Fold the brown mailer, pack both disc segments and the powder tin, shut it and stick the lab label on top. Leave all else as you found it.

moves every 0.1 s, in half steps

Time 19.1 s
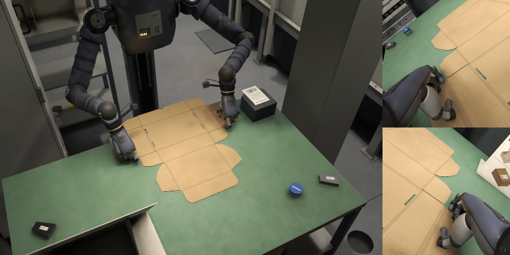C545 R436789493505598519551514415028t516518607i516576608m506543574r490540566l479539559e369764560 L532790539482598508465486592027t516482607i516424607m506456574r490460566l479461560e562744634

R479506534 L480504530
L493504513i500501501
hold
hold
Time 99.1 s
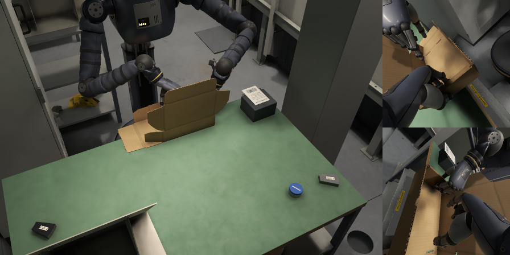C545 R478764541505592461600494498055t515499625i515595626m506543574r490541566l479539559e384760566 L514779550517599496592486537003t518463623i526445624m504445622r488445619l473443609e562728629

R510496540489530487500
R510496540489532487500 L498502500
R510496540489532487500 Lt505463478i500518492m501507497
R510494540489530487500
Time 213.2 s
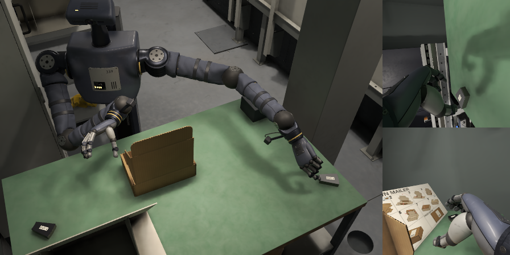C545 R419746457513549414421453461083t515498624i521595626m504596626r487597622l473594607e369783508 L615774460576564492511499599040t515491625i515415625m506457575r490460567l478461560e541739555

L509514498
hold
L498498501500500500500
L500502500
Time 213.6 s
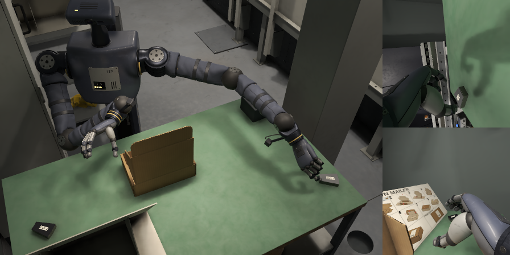C545 R419745457513549414421453461083t515498624i521595626m504596626r487597622l473594607e369783508 L615774460576564492510500600040t515491625i515415625m506457575r490460567l478461560e541740554

L513518497
L526532496e493506469
L530538497
L525534498500502500500
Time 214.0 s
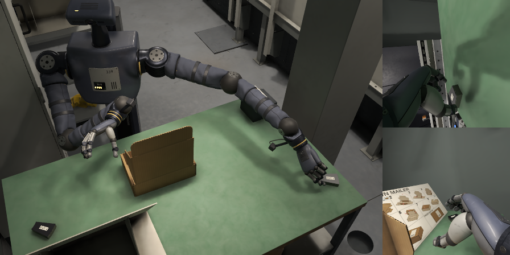C545 R419746457513549414421453461083t515498624i521595626m504596626r487597622l473594607e369784508 L620781459576564492510500599040t515491625i515415625m506457575r490460567l478461560e539741549

L517530498
L513522499
L506514500
hold
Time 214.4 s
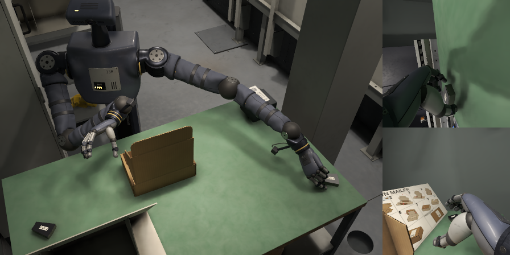C545 R419745457513549414421453461083t515498624i521595626m504596626r487597622l473594607e369783508 L623786459576564492511500599040t515491625i515415625m506457575r490460567l478461560e537744544

hold
Lt500496500i500504500
Lt500495500i500505500
Lt500495500
Lt500496500i500505500
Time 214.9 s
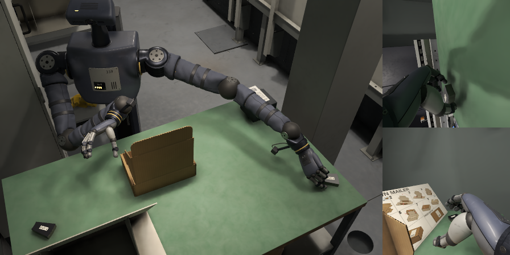C545 R419745457513549414421453461083t515498624i521595626m504596626r487597622l473594607e369784508 L623786459576564492511500599034t515487625i515419625m506457575r490460567l478461560e537744544

Li500505500
Lt500497500i500505500
Lt500496500i500505500
Lt500496500i500505500
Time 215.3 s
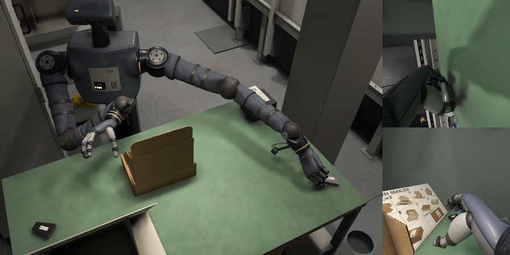C545 R419745457513549414421453461083t515498624i521595626m504596626r487597622l473594607e369784508 L623786459576564492511500599027t515483625i515425626m506457575r490460567l478461560e537744544

Lt500496500i500505500
Lt500495500i500505500
Lt500495500i500506500
Lt500499500i500506500
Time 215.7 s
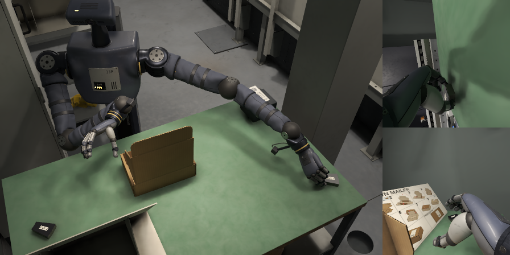C545 R419745457513549414421453461083t515498624i521595626m504596626r487597622l473594607e369784508 L623786459576564492511500599020t515479625i515431626m506457575r490460567l478461560e537744544

Lt500498499i500502499
Lt501481495i502517494m500500498r500500498l500500498
Lt503463487i505533486m500500497r500500497
Lt506453478i508542477m500500497l501500497
L496498501t505454479m500500497r500500497
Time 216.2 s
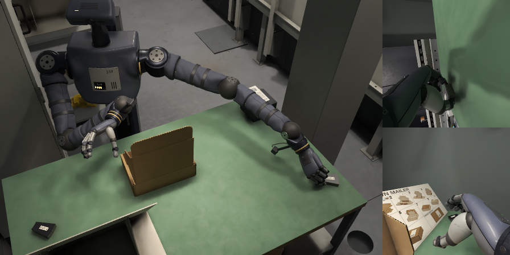C545 R419745457513549414421453461083t515498624i521595626m504596626r487597622l473594607e369784508 L623786459576564492511500599016t515476624i516433625m506457572r490460564l479461557e537744544

L482498508t505455479i507542477m500500497r500500497l501499497
L464498518m500500497r500500497
L455498523m500500497r500500497l500500498
L453496523t505458480m500500497r500500497l500500498
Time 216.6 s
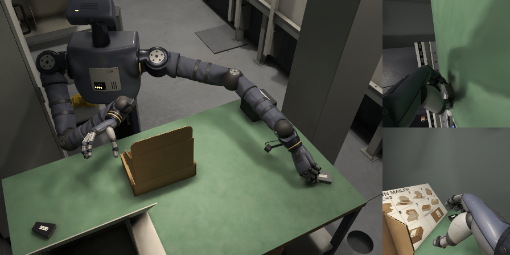C545 R419745457513549414421453461083t515498624i521595626m504596626r487597622l473594607e369784508 L616786462576564492511500599016t515475624i515432625m506457568r490460561l479460555e541741555

L453498521
L456498520m500500497r500499497l500499498
L455496522
L460496521
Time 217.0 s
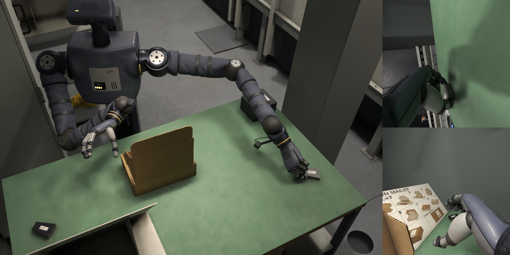C545 R419746457513549414421453461083t515498624i521595626m504596626r487597622l473594607e369784508 L605786467576564492511500599016t515475624i515432625m506456565r490459557l479459552e543737566

L476498514m500499498r499499499l500499499
L491498504
hold
Lm500499499r500498499l500500499
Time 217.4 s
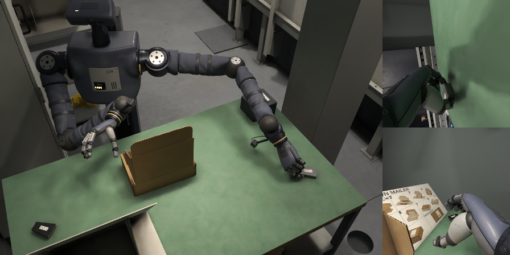C545 R419746457513549414421453461083t515498624i521595626m504596626r487597622l473594607e369784508 L604786468576564492511500599016t515475624i515432625m506455563r490458556l478458551e543736569

hold
hold
L500496500
hold
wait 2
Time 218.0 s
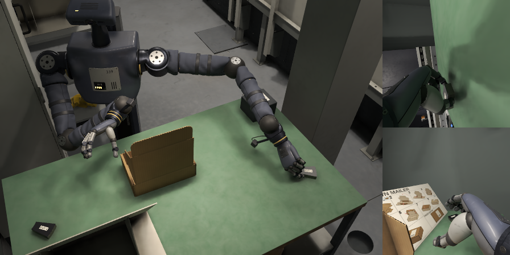C545 R419745457513549414421453461083t515498624i521595626m504596626r487597622l473594607e369784508 L604785468576564492511500599017t515475624i515432625m506455562r490457556l478458551e543736568

Lt502477493i504525492
Lt500501500i500501500
Lt500501500i500498500
Lt499502500i499497500
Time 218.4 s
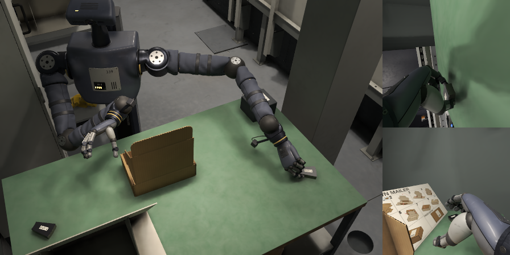C545 R419745457513549414421453461083t515498624i521595626m504596626r487597622l473594607e369784508 L604785468576564492511500599021t516478624i516430625m506455562r490457556l478458551e543736568

Lt499502500i499497500
Lt499508500i499492500m500501503r500501502l500501501
Lt500516500i500484500m500501506r500500504l501503503
Lt500514500i500487500m500500507r500501505l501502505
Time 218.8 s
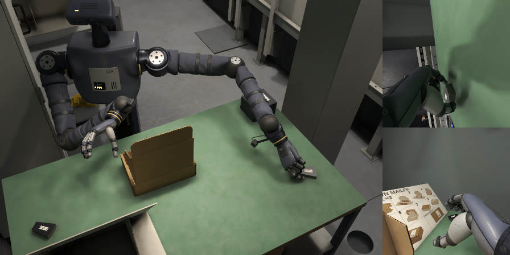C545 R419745457513549414421453461083t515498624i521595626m504596626r487597622l473594607e369784508 L604785468576564492511500599037t515488624i515418626m506456567r490457559l478460553e543736568

Lt500508500m500500506r500503505
Lm500500505r500503504l500500502
Lm500501504r500502503l500499503
Lm500501503r500500502
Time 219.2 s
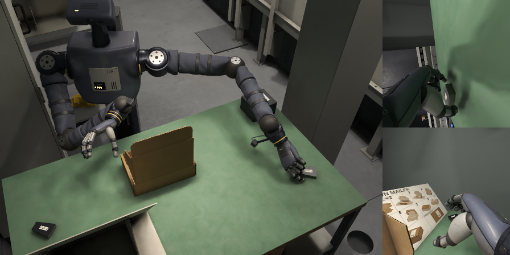C545 R419745457513549414421453461083t515498624i521595626m504596626r487597622l473594607e369784508 L604785468576564492511500599043t515493624i515414625m506456573r490460564l478460557e543736568

L504498499500500506500r500500502l500500503
L513496497503502519500r500500502
L519492497505506528500
L522492495503508530500l501500501
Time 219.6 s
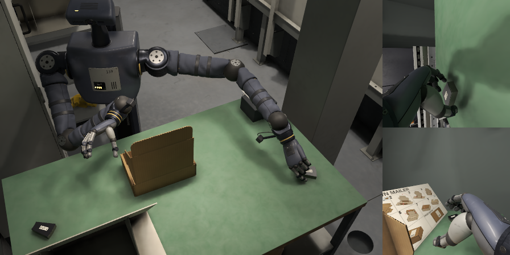C545 R419745457513549414421453461083t515498624i521595626m504596626r487597622l473594607e369784508 L606785468567574492513499599043t515493624i515414625m506457574r490460566l478461559e543737565

L520492493503508530500
L520492493505508530500
L512494493502506523500
hold
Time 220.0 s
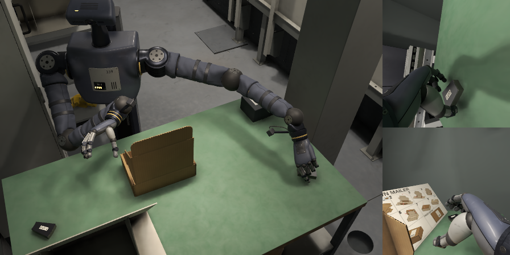C545 R419746456513549414421453461083t515498624i521595626m504596626r487597622l473594607e369784508 L609784466549587490518500598043t515493624i515414625m506457574r490460566l479461560e540740553

hold
hold
hold
hold
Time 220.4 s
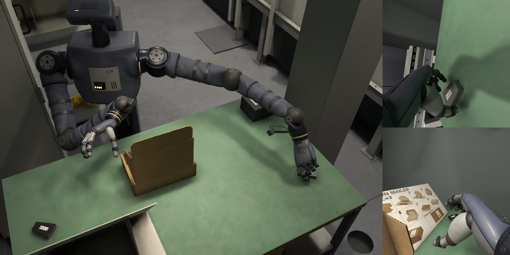C545 R419745457513549414421453461083t515498624i521595626m504596626r487597622l473594607e369784508 L609784466549587491518500598043t515493624i515414625m506457574r490460566l479461560e540740553

hold
L502502500
hold
hold
hold
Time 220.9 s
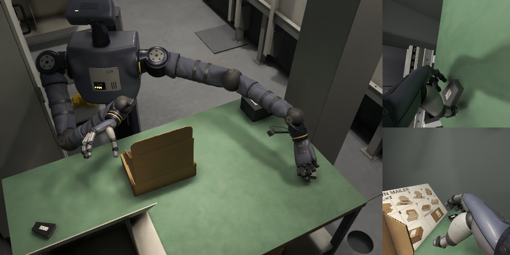C545 R419745457513549414421453461083t515498624i521595626m504596626r487597622l473594607e369784508 L610784466549586491518500598043t515493624i515414625m506457574r490460566l479461560e540740552

L499504504500490500500
L500506506500482500500t500496500i500504500
L501504504500488500500t500495500i500505500
L500502500500496500500i500505500
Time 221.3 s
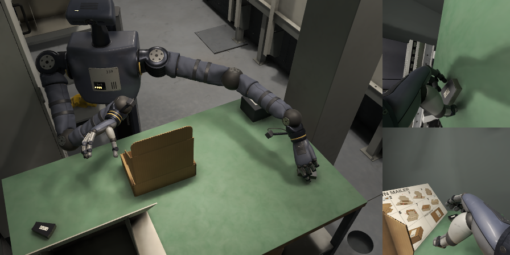C545 R419745457513549414421453461083t515498624i521595626m504596626r487597622l473594607e369784508 L610785467550586495510500599040t515491624i515416625m506457574r490460566l479461560e541740554

Lt500496500i500505500
L498498500t500497500i500505500
Lt500497500i500505500
Lt500496500i500505500
